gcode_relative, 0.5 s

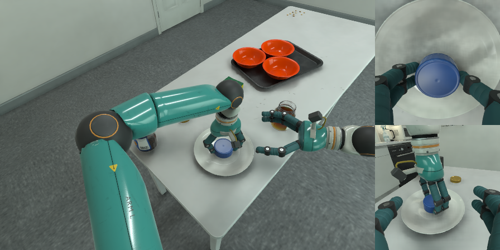R 544 5 126, 31 93 -20, 95 -32 -1, 107, tips 0 -63 145, 12 62 147, -12 61 147. L 560 116 29, 0 0 -100, -25 97 0, 56, tips 0 38 145, 12 -35 146, -12 -36 146. Camera 178 176 611, 64 8 -77, 3 -100 -9

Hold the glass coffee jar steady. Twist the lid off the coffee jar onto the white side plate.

T1 G91 G1 X0.0 Y0.0 Z0.0 A0.0 B0.0 C0.0 S107.8
T2 G91 G1 X-0.1 Y0.1 Z-5.0 A0.0 B0.0 C0.0 S41.1
